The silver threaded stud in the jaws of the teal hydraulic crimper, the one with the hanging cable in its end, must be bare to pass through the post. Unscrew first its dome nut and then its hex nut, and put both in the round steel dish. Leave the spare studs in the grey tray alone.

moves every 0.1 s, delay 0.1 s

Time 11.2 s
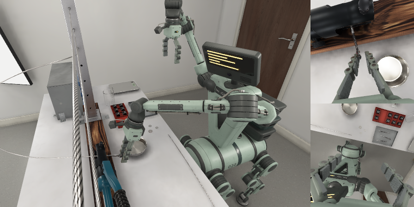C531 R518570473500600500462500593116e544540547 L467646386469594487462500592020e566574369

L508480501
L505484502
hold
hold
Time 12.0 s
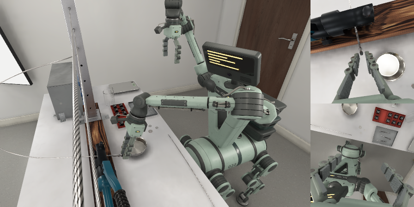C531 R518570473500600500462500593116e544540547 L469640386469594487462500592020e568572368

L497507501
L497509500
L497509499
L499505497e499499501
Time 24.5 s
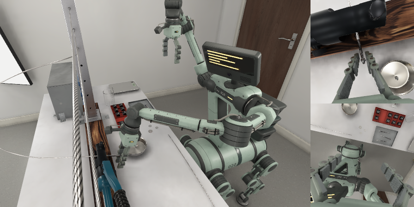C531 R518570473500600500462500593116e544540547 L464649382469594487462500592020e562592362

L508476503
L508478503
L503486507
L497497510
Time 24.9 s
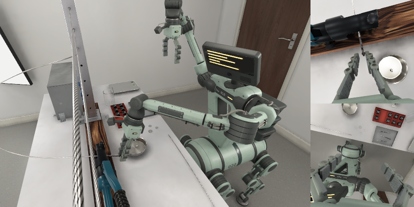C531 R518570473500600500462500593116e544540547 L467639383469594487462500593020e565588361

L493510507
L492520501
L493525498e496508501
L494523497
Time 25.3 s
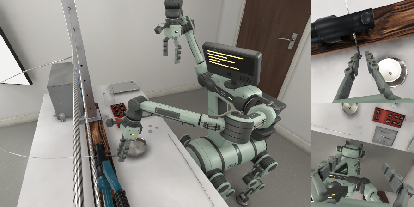C531 R518570473500600500462500593116e544540547 L464645385470594487462500592020e563589363

L498513493
L504503489
L507490492
L508480499
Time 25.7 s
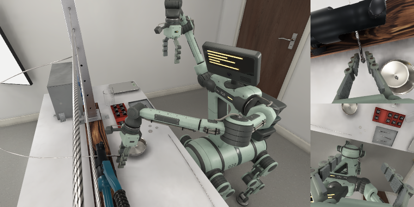C531 R518570473500600500462500593116e544540547 L464649382469594487462500592020e563591362

L508476503
L507477504
L503486507
L497498510
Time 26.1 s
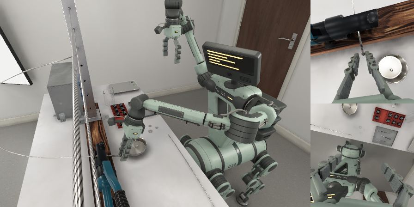C531 R518570473500600500462500593116e544540547 L467639384469594487462500592020e565587361

L493511507500500500500
L492520501
L492523498
L493522497
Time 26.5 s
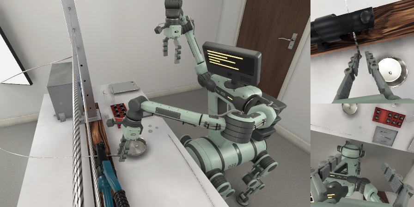C531 R518570473500600500462500593116e544540547 L465645385469594487462500592020e563589363

L498513493
L504503489
L507490492
L508480500
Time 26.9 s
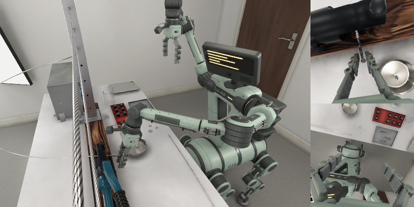C531 R518570473500600500462500593116e544540547 L465649382469594487462500592020e563592361

L508476503
L507478503
L502487507
L497497510
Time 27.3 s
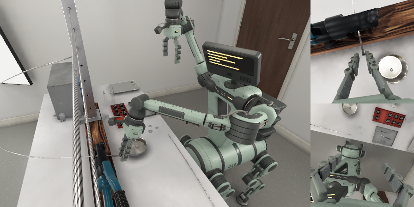C531 R518570473500600500462500593116e544540547 L467639384469594487462500593020e566588360

L493510507e494501506
L492520501e494505504
L492524498
L493522497
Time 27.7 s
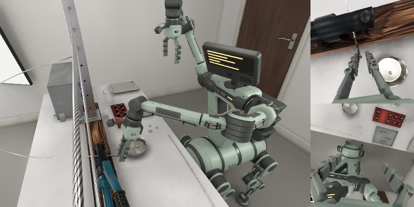C531 R518570473500600500462500593116e544541547 L465645385469594487462500592020e563588363

L498513492
L504503489
L507490492
L507480500
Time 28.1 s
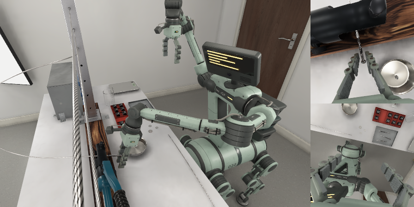C531 R518570473500600500462500593116e544541547 L465649382469594487462500592020e563591361

L507476503
L507478503
L504487504
L500496505
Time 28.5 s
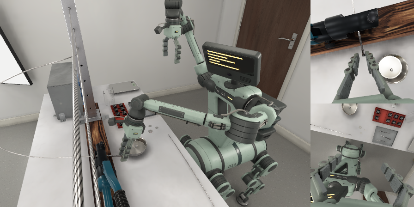C531 R518570473500600500462500593116e544541547 L468640383469594487462500593020e566587361

L498500504
hold
hold
hold
L499500503
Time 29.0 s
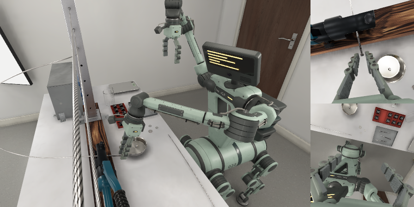C531 R518570473500600500462500593116e544541547 L467639385469594487462500592020e565587361

L498502505
L495510503
L493519499
L492524498
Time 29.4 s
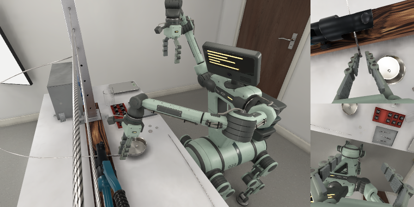C531 R518570473500600500462500593116e544541547 L466642386469594487462500592020e564587362

L493522497
L498513492
L503503489
L507490493
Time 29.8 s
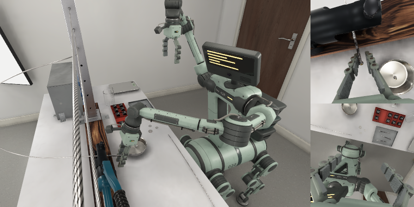C531 R518570473500600500462500593116e544541547 L464650383469594487462500592020e562592362

L508480500
L508476502
L507478503
L503486504
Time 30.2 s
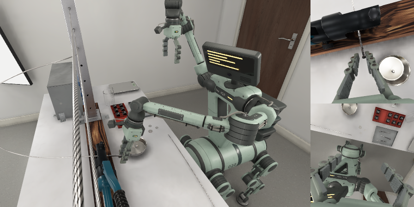C531 R518570473500600500462500593116e544541547 L467642383469594487462500593021e565589360

L499495505
L498500504
hold
hold
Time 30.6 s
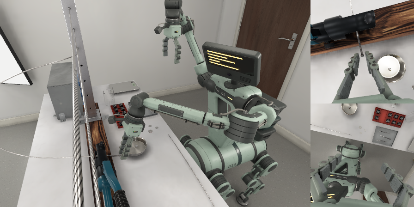C531 R518570473500600500462500593116e544541547 L467639385469594487462500592020e565587361

L500500501493498497500e492491512
L499501502485495494500
L498502504476491491500
L498503503470488488500
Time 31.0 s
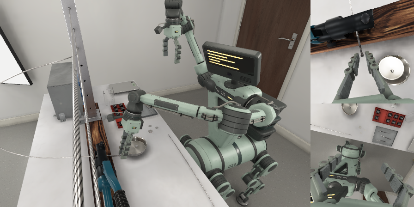C531 R518570473500600500462500593116e544540547 L467639385476593471458517589020e561584367

L498502503467487487500
L498502503466487487500
L498503502466488487500
L498503502468489487500
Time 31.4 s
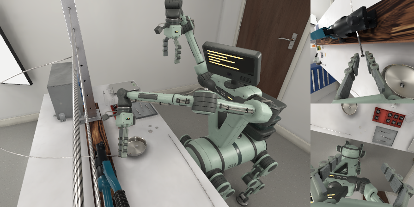C531 R518570473500600500462500593116e544540547 L466641386503570428451564560020e544585394

L498502502475491490500
L499501502482494494488
L500500501490497497500
hold
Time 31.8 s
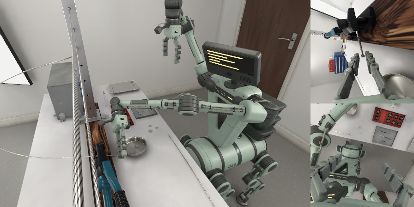C531 R518570473500600500462500593116e544540547 L466641387521541411456585529020e535604421

hold
hold
hold
hold
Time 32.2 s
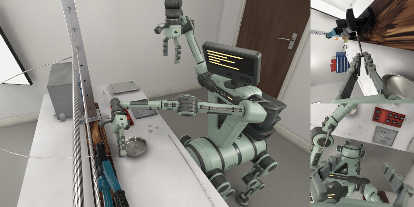C531 R518570473500600500462500593116e544540547 L465641387521540411456585528010e535607423

L501500499505502502500e501486481
L501499499512504504497
L501498498519507508500
L502498498525509510500
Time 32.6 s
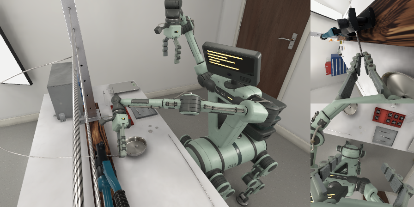C531 R518570473500600500462500593116e544541547 L466641387515551415454579540010e536601415

L502497497529511511500
L502498498530511511500
L502498498529510511500
L502499497529510511500
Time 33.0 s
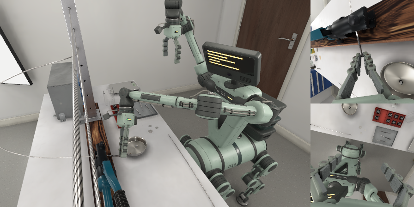C531 R518570473500600500462500593116e544541547 L466640386492582443452547574009e547586388

L502499497529511511500
L502499497528510511500
L501499498522508509500
L501499499515506506500
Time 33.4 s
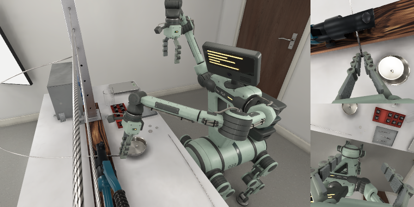C531 R518570473500600500462500593116e544541547 L467640385471594482461505592009e562588364

L502500500508503503500
L504501502
L504501502
hold
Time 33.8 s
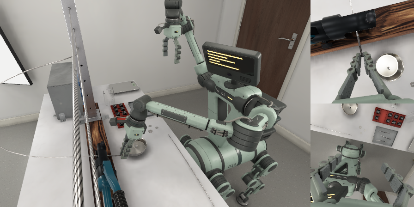C531 R518570473500600500462500593116e544541547 L468640385466594493464494593009e567591358

hold
L498500500
L496499499501500500511
L496499500
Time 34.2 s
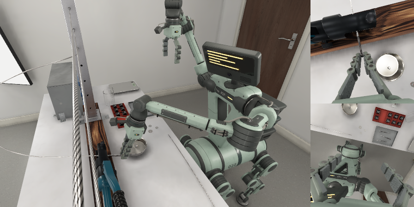C531 R518570473500600500462500593116e544541547 L468640384467594493465494593009e567591358

L498499500500500500500
hold
hold
hold
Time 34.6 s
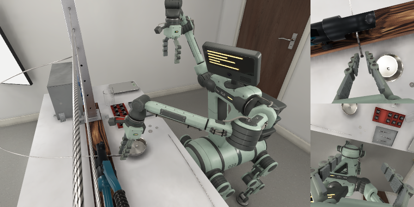C531 R518570473500600500462500593116e544540547 L467640384466594494465493593020e567591358

L500500500498499499500
L500501501491497496500
L500501502482493493500
L499502504471489489500
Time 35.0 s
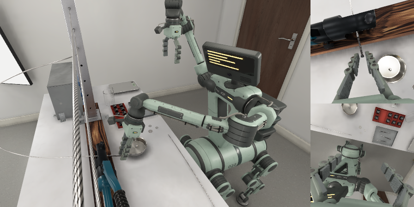C531 R518570473500600500462500593116e544540547 L467640385471594484461504592020e565590361

L498502504462486485500
L497502504459485483500
L497501503460485485500
L498501503468488489500
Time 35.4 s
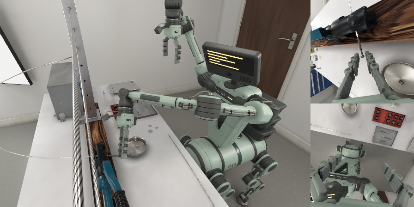C531 R518570473500600500462500593116e544540547 L466641386500574433452559565020e546587388

L499500503478492492488
L500500501489496496500
hold
L500500500499500500500
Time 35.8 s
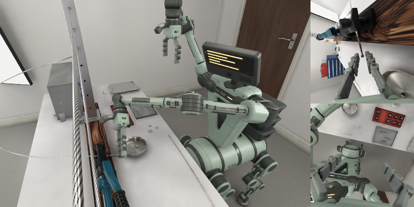C531 R518570473500600500462500593116e544540547 L466641387514553416453578541019e537597411

hold
hold
L501500500501501500500
L501499499507503503497
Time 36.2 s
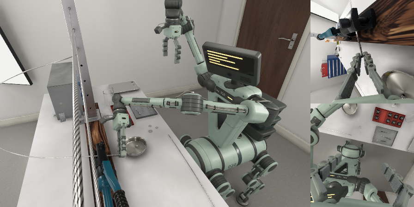C531 R518570473500600500462500593116e544541547 L466641387514552416453578541010e537598412

L501499499514505505500
L501498498522508508500
L501498498528510511500
L502498497531511513500
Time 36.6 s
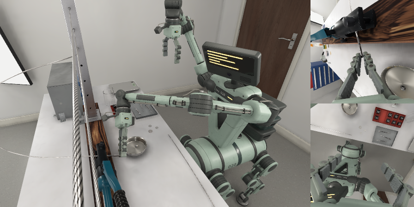C531 R518570473500600500462500593116e544541547 L466641386500572431452561563009e542589398

L502498497531512512500
L502499497531512512500
L501499498530511512500
L501499498524508509500
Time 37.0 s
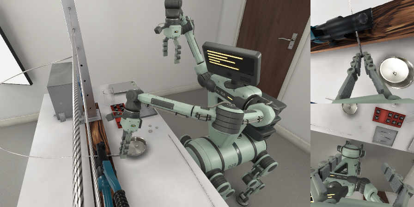C531 R518570473500600500462500593116e544541547 L467640385475593472458515590009e558586370

L501499498516506506500
L502500500508503503500
L504501502
L504501502
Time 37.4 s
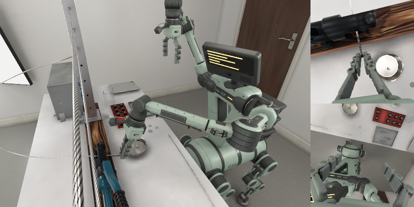C531 R518570473500600500462500593116e544541547 L468640384466594494465493593009e567592358

hold
hold
L498500500
L495499500500500499511
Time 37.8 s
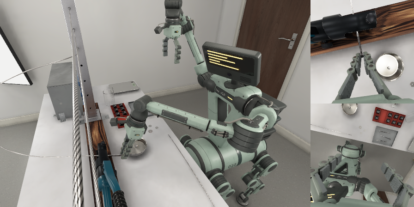C531 R518570473500600500462500593116e544541547 L468640385466594494465493593009e568592357

L496498500
L498499500
hold
hold
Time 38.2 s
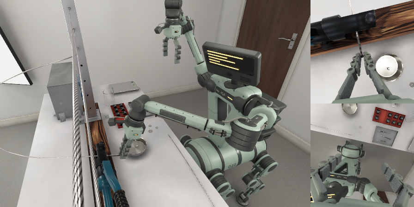C531 R518570473500600500462500593116e544541547 L467640384467594494464493593012e566592358

hold
L500500499498500500500
L500501501491497497500
L500502503482493493500e479482529
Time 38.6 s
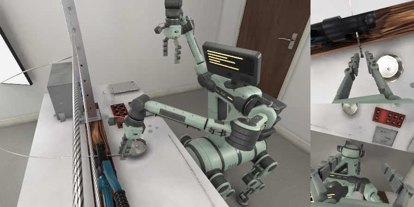C531 R518570473500600500462500593116e544541547 L467640384467594491464496593020e566592358

L499502504471489488500
L498501503462485485500
L498502503459484484500
L498502503460485484500
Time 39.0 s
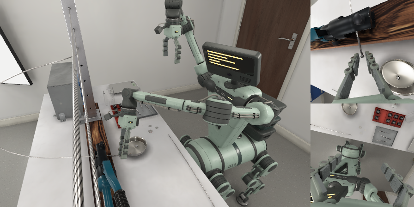C531 R518570473500600500462500593116e544541547 L466641386491583445452545576020e552585379

L498501503468488488500
L499500504478492492488
L500500501489496496500
hold
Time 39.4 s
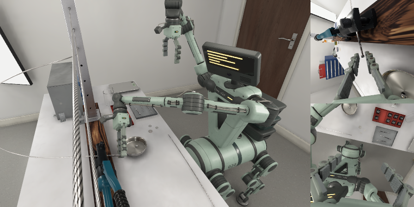C531 R518570473500600500462500593116e544541547 L466641387514554417453578542020e538596410

hold
hold
L501500500
L501500500501501500500
